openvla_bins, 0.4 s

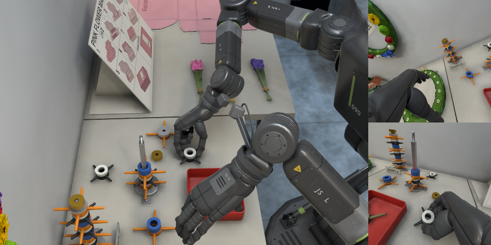R 14 85 1245, 1 96 27, -100 2 -1, 18, tips 15 22 124, 15 67 125, 7 44 70, -9 40 62, -21 39 56. L 49 179 849, 1 70 72, 93 -28 25, 96, tips 15 12 123, 21 -106 124, 4 -106 125, -13 -107 122, -28 -104 102. Camera 973, -1 -70 -72

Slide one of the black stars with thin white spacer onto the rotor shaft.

121 107 88 128 128 128 9 128 128 128 128 128 128 128 128 126 127 128 126 129 129 127 128 128 128 128 128 128 255 128 128 128 128 128 128 128 128 128 128 128 128 128 128 128
